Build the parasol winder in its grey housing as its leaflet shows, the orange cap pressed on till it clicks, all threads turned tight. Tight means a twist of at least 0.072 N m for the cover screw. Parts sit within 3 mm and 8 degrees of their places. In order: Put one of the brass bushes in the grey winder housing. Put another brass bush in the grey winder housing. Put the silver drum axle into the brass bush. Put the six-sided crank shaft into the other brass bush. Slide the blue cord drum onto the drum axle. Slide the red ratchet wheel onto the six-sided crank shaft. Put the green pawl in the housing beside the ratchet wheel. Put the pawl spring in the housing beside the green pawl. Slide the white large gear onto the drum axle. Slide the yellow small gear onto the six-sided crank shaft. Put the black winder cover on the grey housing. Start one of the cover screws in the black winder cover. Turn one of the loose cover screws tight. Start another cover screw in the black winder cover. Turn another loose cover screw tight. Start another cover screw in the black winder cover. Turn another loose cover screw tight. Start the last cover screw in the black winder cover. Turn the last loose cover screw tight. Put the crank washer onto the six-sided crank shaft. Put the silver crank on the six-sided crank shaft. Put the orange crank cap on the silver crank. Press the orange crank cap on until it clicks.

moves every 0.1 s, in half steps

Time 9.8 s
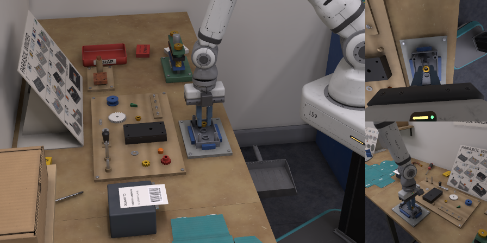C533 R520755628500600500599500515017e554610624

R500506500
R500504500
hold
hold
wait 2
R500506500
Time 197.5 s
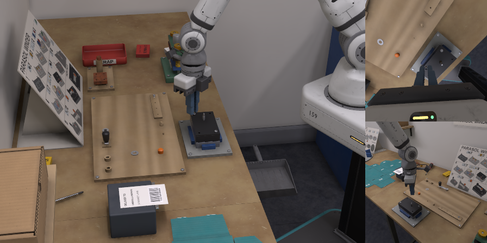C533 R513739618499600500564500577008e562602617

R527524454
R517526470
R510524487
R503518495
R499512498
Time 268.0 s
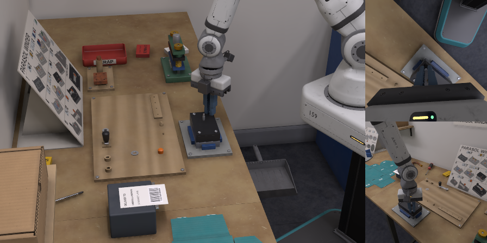C533 R525750637500600500576500435008e559606630

R500500500501610502500
R500500500501610502500
R500500500500610500500
R500500500500610500500
R500500500502610499500
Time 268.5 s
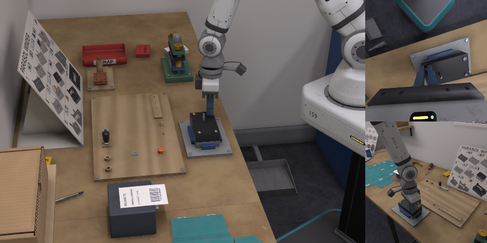C533 R525750637500600500484500401008e560606630

R500500500502610499500
R500500500500610500500
R500500500500610500500
R500500500500610500500
R500500500501610502500
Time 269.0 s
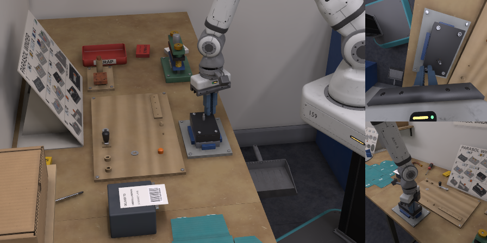C533 R525750637500600500407500463008e559606630

R500500500503610500500
R500500500500610500500
R500500500500610500500
R500500500500610500500
R500500500500610500500
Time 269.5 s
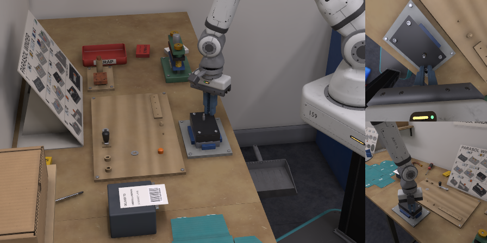C533 R525750637500600500420500560008e559606630

R500500500502610499500
R500500500502606499500
R500500500501590502500
R500500500501568502506
R500500500500536500500
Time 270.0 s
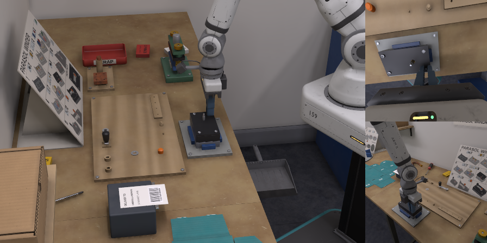C533 R525750637500600500494500600008e559606630

R500500500500512500500
hold
hold
hold
R500498500500466500500
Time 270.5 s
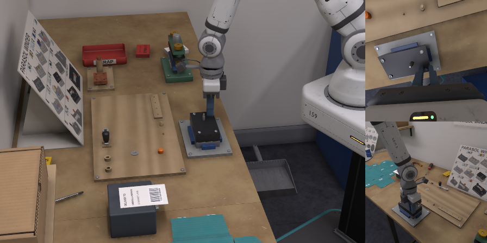C533 R525751637500600500497500600014e559606630

R500498500500430500500
R500498500500406500500
R500498500499396498500
R500500500499392498500
R500500500498390501500
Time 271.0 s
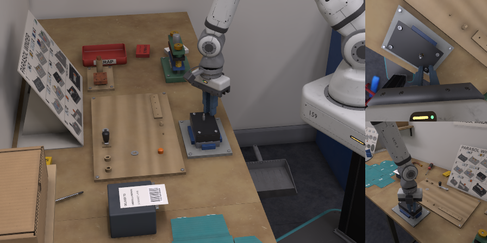C533 R525750637500600500419500559014e560606630

R500500500498390501500
R501498502500390500500
R500500500500390500500
R500500500500390500500
R500500500499390498500
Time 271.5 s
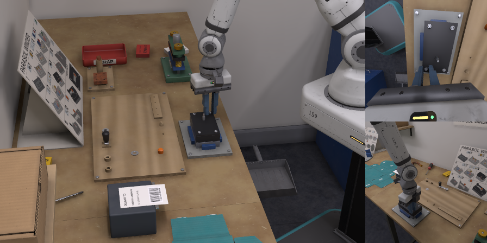C533 R525750637500600500408500461014e560606630

R500500500499390498500
R500500500498390501500
R500498500498390501500
R500498500500390500500
R500500500500390500500
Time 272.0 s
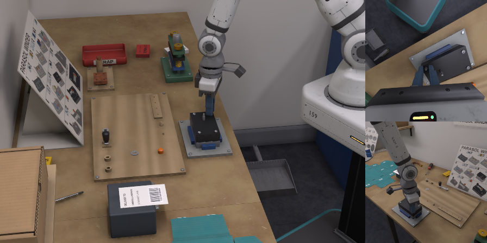C533 R525750637500600500485500401014e560606630

R500500500500390500500
R500500500500390500500
R502500499500390500500
R500500500499390498500
R500500500499390498500
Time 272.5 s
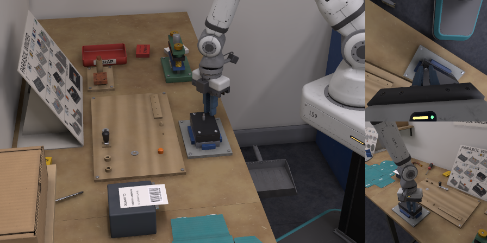C533 R525750637500600500577500436014e560606630

R500500500498390501500
R500498500498390501500
R501498502500390500500
R500500500500390500500
R500500500500390500500
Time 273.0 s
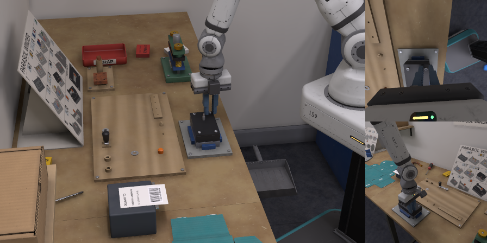C533 R525750637500600500594500533014e560606630

R500500500498390501500
R500500500498394501500
R500500500500412500500
R500500500500434500492
R500500500500462500500
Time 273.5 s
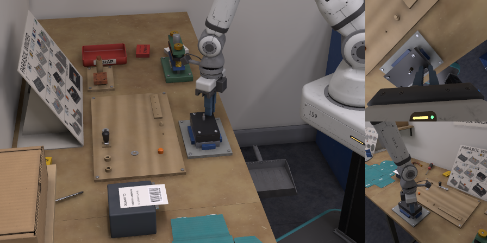C533 R525750637500600500543500590009e560606630

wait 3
R500500500500500500497
hold
hold
R500500500500534500500
R500500500500572500500
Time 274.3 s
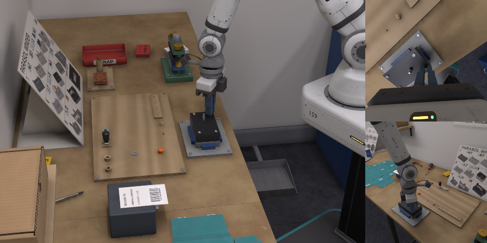C533 R525750637500600500549500587007e560606630

R500500500500594500500
R500500500500604500500
R500500500500608500500
R500500500502610499500
R500500500502610499500
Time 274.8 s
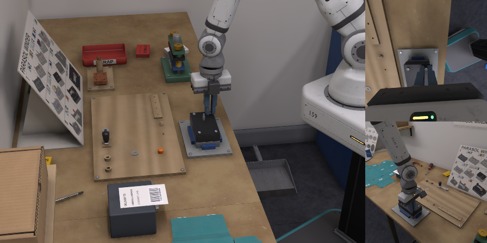C533 R525750637500600500599500511007e560606630

R500500500500610500500
R500500500500610500500
R500500500502610499500
R500500500502610499500
R500502500500610500500
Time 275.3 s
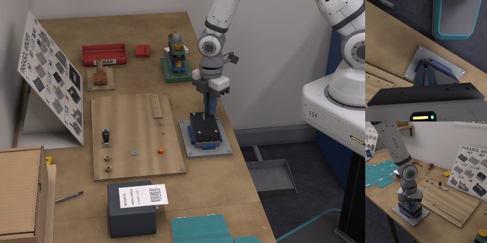C533 R525750637500600500561500421007e560606630

R500502500501610502500
R500502500500610500500
R500502500500610500500
R500502500502610499500
R500502500502610499500
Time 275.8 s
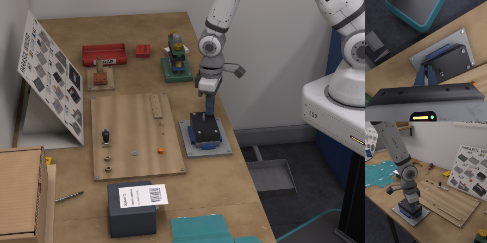C533 R525750637500600500464500407007e560606630

R500502500500610500500
R500502500500610500500
R500502500500610500500
R500502500500610500500
R500502500503610500500
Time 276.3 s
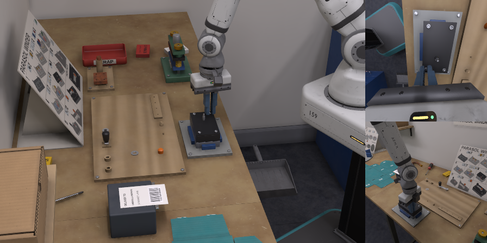C533 R525750637500600499402500483007e560606630

R500502500502610499500
R500502500500610500500
R500502500500610500500
R500502500503610500500
R500502500503610500500
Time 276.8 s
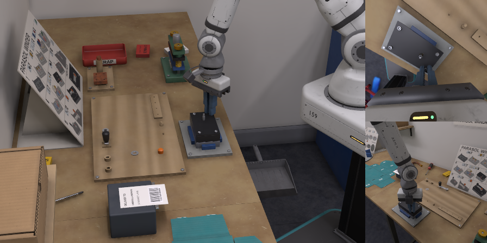C533 R525750637500600500434500575007e560606630

R500502500500606500500
R500502500500588500500
R500500500500566500506
R500500500500538500500
hold
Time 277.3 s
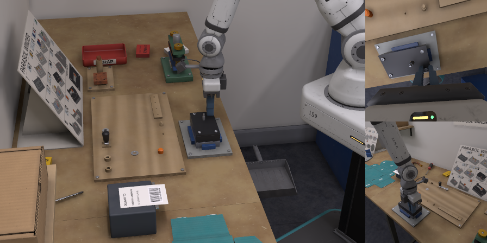C533 R525750637500600500499500600013e560606630

hold
R500500500
hold
hold
R500500500500466500500
R500500500500432500500
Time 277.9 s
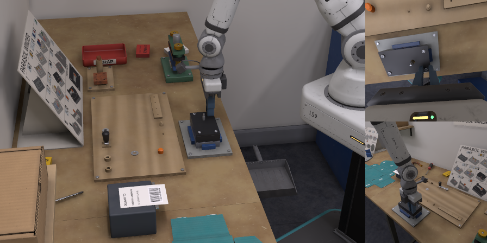C533 R525750637500600500483500598013e559606630

R500498500500410500500
R500498500498400501500
R500500500498396501500
R500500500500394500500
R500500500500392500500
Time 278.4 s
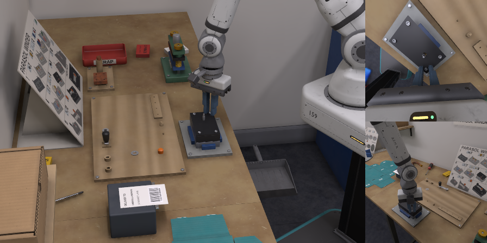C533 R525750637500600500410500544013e560606630

R500500500500394500500
R500500500499394498500
R500500500499392498500
R500500500498394501500
R500500500498394501500
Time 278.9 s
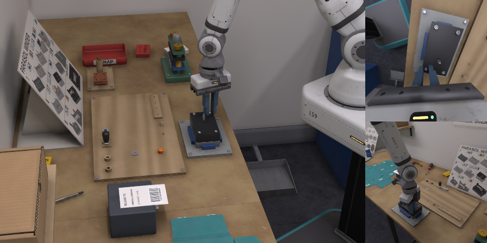C533 R525750637500600500414500449013e559606630

R500500500500394500500
R500500500500394500500
R500500500500394500500
R501500502500392500500
R500500500500392500500
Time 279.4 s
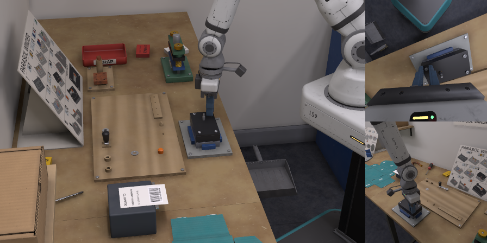C533 R525750637500600500497500400013e559606630

R500500500499394498500
R500500500499394498500
R500500500500394500500
R500500500498394501500
R500500500498394501500
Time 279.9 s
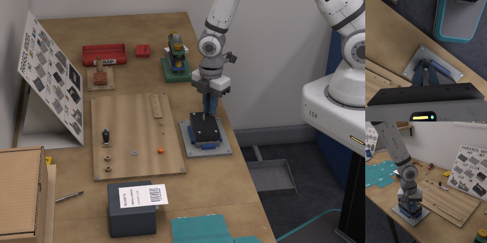C533 R525751637500600500581500442013e559606630

R500500500500394500500
R500500500500396500500
R500500500500412500500
R500500500500434500487
R500500500500464500500
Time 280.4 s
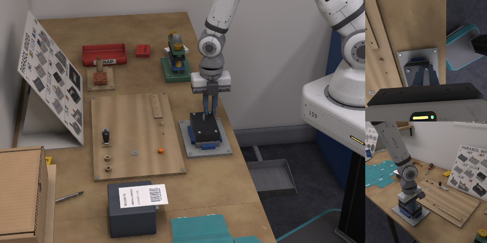C533 R525751637500600500599500516009e559606630

hold
hold
hold
hold
R500500500500534500500
R500500500500568500500
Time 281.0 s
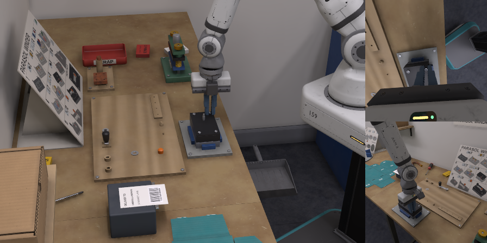C533 R525751637500600500600500501008e559606630

R500500500500590500500
R500500500500600500500
R500500500500604500500
R500500500502606499500
R500500500502608499500
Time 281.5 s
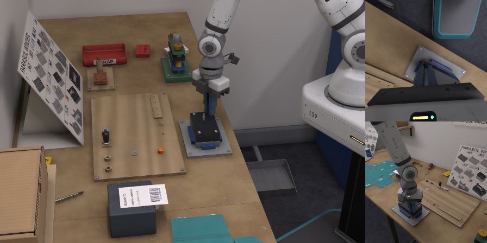C533 R525751637500600500560500420008e559606630

R500502500500608500500
R500502500500606500500
R500502500500606500500
R500502500500606500500
R500500500500606500500
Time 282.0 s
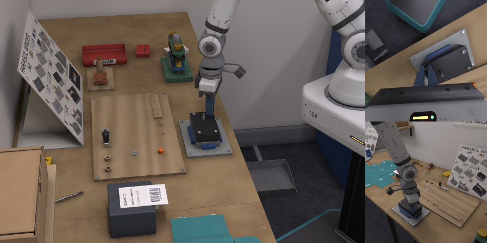C533 R525751637499600500466500406008e559606630

R500500500502608499500
R500500500502608499500
R500502500500606500500
R500502500500606500500
R500502500500608500500
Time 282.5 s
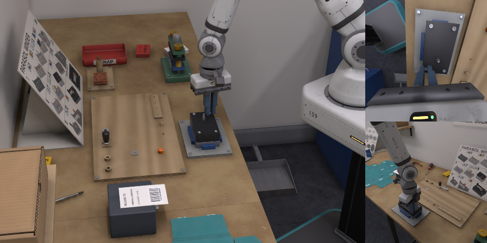C533 R525751637500600500403500477008e559606630

R500502500500608500500
R500502500500608500500
R500502500500608500500
R500502500502608499500
R500502500502606499500
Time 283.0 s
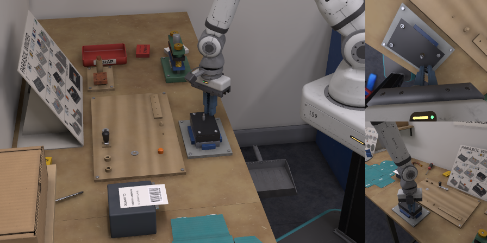C533 R525751637500600500428500570008e559606630

R500502500500606500500
R500502500500604500500
R500502500500588500500
R500502500502566499510
R501502502502536499506
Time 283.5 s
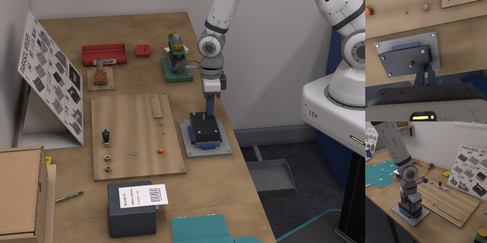C533 R525751637500600500497500600008e559606630

R500502500500512500500
hold
R502502499500500500500
hold
hold
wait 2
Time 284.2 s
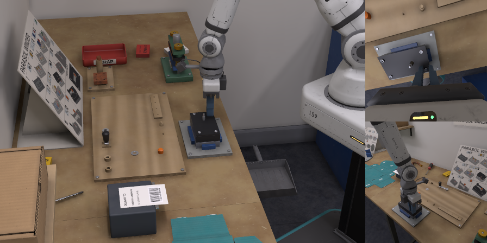C533 R525751637500600500500500600014e559606630

R499484498500488500520
R497466497500472500500
R487452490500444500500
R472448482499418498500
R460456473499404498500
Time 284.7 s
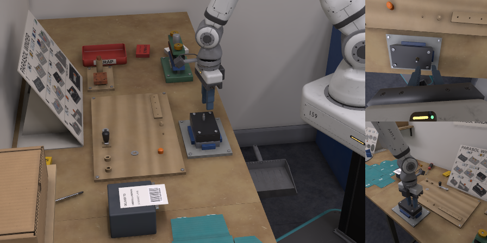C533 R522741635500600500462500592033e565601627

R455468470500400500500
R451480468500398500500
R451488468500398500500
R453494468497398500500
R455496470497396500500
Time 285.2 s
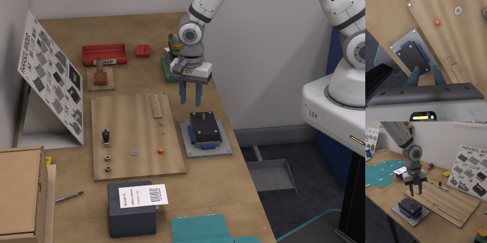C533 R509736626500600500403500523034e563602622

R456498471498398501500
R456500471500398500500
R459500472500398500500
R459502472500398500500
R460504473497398500500
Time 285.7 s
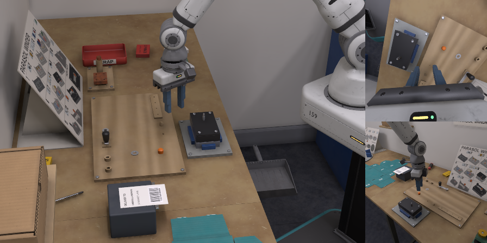C533 R498736619500600500425500434034e557606617

R457504473497398500500
R457506473500398500500
R459508472500398500500
R459510472500396500500
R457512473498396501500
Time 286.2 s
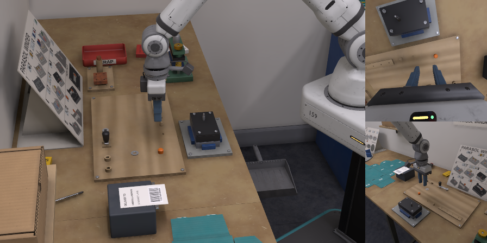C533 R486738611500600500512500401034e551613613

R456516471498398501500
R457520470500398500500
R457528470500398500500
R460534473499400498500
R467542478497404500500
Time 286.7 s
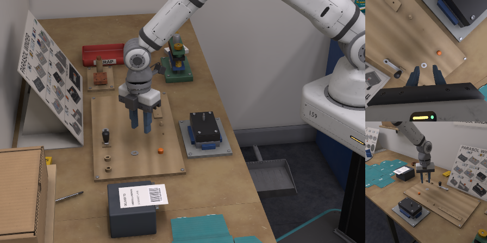C533 R475744603501600500588500452034e543623609

R473548483498414501500
R484546490498432501500
R492538494500448500500
R499528498501464502500
R500520500500476503500
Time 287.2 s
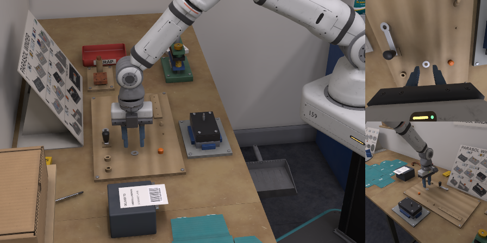C533 R471755600500600500600500509034e537633607

R500512500498488501500
R500508500
R500504500
hold
hold
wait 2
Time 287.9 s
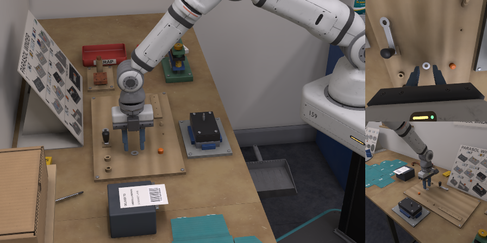C533 R470758600500600500599500514034e536634607

R501508502
R501518502
R500520500
R500514500
R500508500
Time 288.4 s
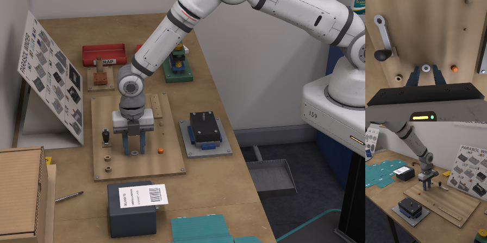C533 R471761601500600500599500514034e535636607

R500504500
hold
R500500500500500500496
hold
hold
R500500500500500500496
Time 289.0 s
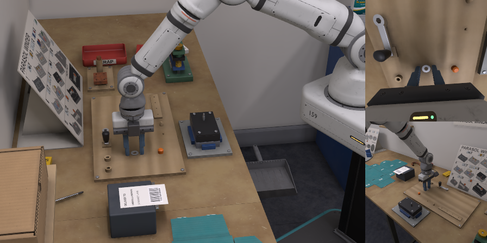C533 R471762601500600500599500514030e535637607

R500500500500500500496
R500500500500500500496
R500500500500500500496
R500500500500500500496
R500500500500500500496
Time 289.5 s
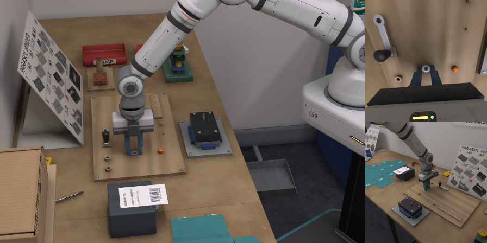C533 R470762601500600500599500514020e535637607

hold
hold
R500500500500500500496
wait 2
R501484502
R504464502
R514440507
R528426516
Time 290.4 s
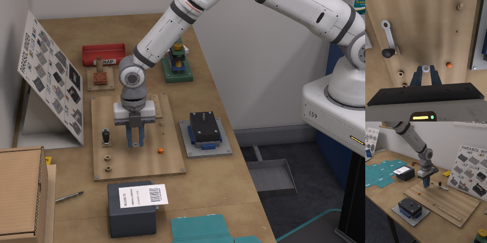C533 R472753602499600500599501514020e538631608

R548426528
R566438536
R577452543
R582464547
R586474548
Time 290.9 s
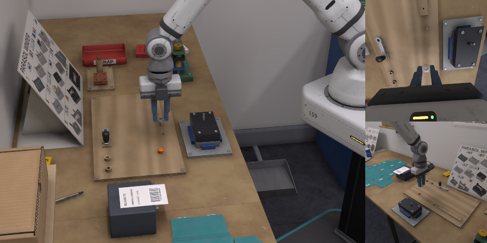C533 R491739612499600500599501514020e552612614

R588482547
R588490547
R586496548
R580504543
R569512537
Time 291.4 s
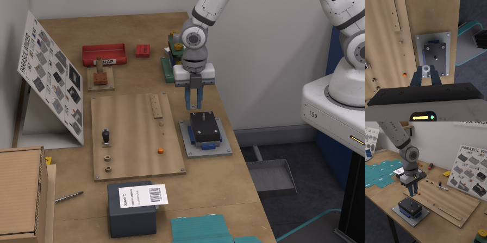C533 R514738625499600500599501514020e564602620

R548520528
R530524517
R515522509
R507518502
R501512502
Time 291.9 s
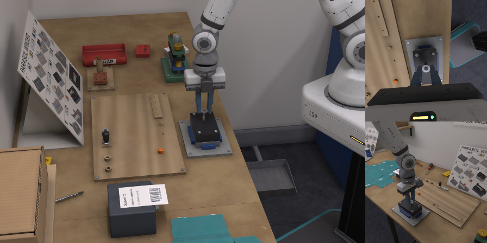C533 R520743628500600500599500514020e563602623

R500508500
hold
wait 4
R500500500
R500502500
R500506500
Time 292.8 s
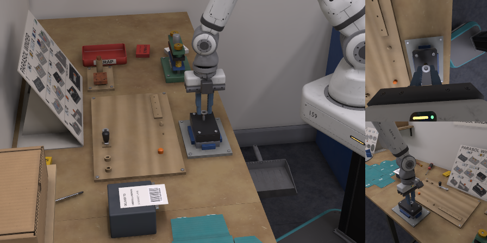C533 R520744628500600500599500514020e562603623

R500510500
R500510500
R500510500
R500510500
R500512500
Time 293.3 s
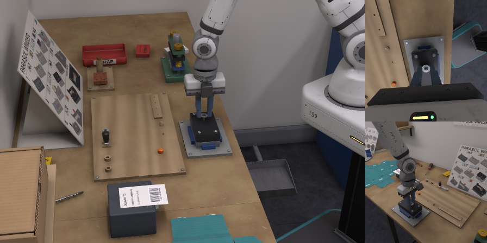C533 R520747628500600500599500514020e560605624

R500514500
R500516500
R500512500
R500506500
R500502500
